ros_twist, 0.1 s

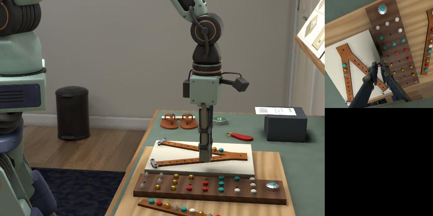R 453 -264 80, 1 -1 -100, -43 -90 0, 11. Base. Camera 119 -1340 498, 20 94 -27, 98 -21 0

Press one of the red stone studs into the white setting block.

twist: {linear: {x: 0.037, y: 0.185, z: -0.001}, angular: {x: 0.01, y: -0.01, z: -0.29}}
gripper: {position: 0.000}
cmd_vel: {linear: {x: 0.000, y: 0.000}, angular: {z: 0.00}}
